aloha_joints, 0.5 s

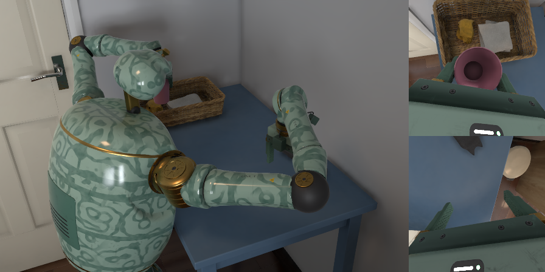R joints 128 66 -88 120 -119 130 -173, 450 -299 959, -1 0 -100, 3 -100 0, 110. L joints 159 62 -115 134 -139 133 -115, 453 338 1006, 36 43 -83, 78 -63 1, 71. Torso joints 161. Base. Camera -359 -988 1707, 52 68 -52, 78 -63 -5
[2.781, 1.081, -2.008, 2.346, -2.421, 2.323, -2.001, 0.64, 2.230, 1.150, -1.533, 2.091, -2.083, 2.276, -3.012, 1.00, 0.161, 0.000, 0.000, 0.000]

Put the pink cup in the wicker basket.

[2.767, 1.215, -2.077, 2.180, -2.587, 2.307, -2.239, 0.55, 2.227, 1.150, -1.534, 2.091, -2.085, 2.273, -3.010, 1.00, 0.163, 0.000, 0.000, 0.000]
